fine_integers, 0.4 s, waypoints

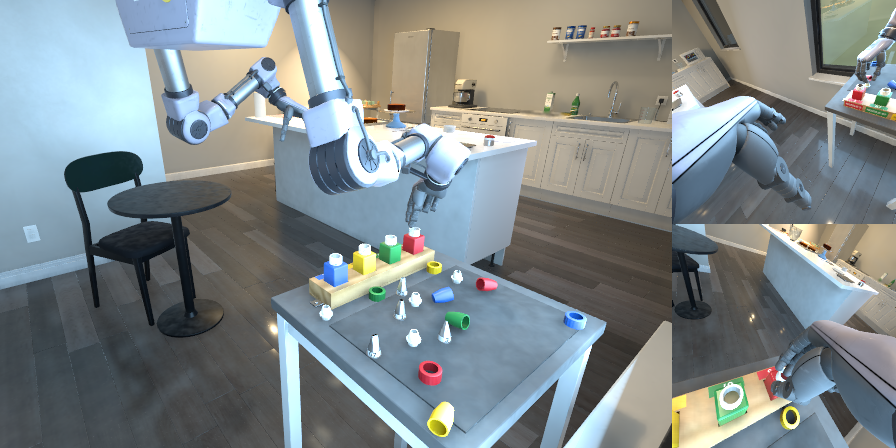R 385 -274 989, -12 20 -97, 85 53 0, 14, tips 15 30 125, 22 60 126, 5 60 126, -11 40 66, -27 38 59. L 460 194 1146, -18 -26 -95, -77 64 -3, 96, tips 15 12 123, 26 -105 124, 5 -106 125, -16 -106 122, -40 -102 103. Base. Camera -470 -720 1347, 72 59 -37, 63 -77 1
38534,-27418,98923,-14189,-25648,-1698,1449,1504,3034,12457,2157,5985,12556,500,5982,12551,-1133,4036,6612,-2711,3791,5903,45969,19415,114558,12011,-25890,2411,9600,1504,1199,12309,2592,-10543,12444,500,-10619,12530,-1612,-10634,12168,-3972,-10202,10318,0,0,0

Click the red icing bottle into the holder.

40674,-27344,98325,-12159,-28765,-153,0,1489,3832,12459,2030,5097,12569,500,5077,12558,-1138,4030,6540,-2715,3789,5912,45972,19412,114564,12008,-25885,2418,9600,1500,1196,12309,2592,-10542,12444,500,-10618,12530,-1612,-10633,12168,-3972,-10202,10319,14,10,0
